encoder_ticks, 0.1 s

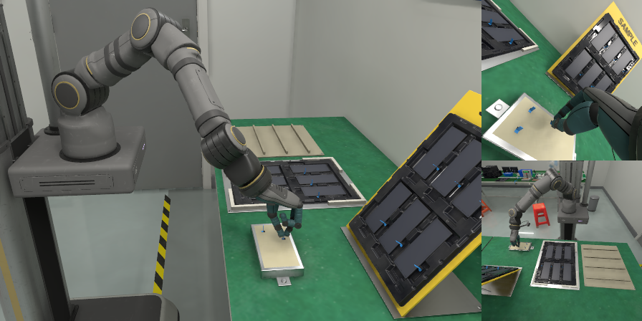R joints 22 52 -35 85 86 44 -94, 500 -344 44, 5 -1 -100, 99 -14 5, 0, tips 12 34 104, 14 44 105, 5 37 59. Torso joints 524. Base. Camera 347 -988 497, 9 90 -42, 100 -10 1
2294,2634,1647,3010,3021,2551,981,0,12,34,104,14,44,105,5,37,59,524,0,0,2048

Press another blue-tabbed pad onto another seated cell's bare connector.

2244,2570,1648,3097,3024,2516,967,0,13,36,104,14,42,105,5,37,60,524,0,0,2048
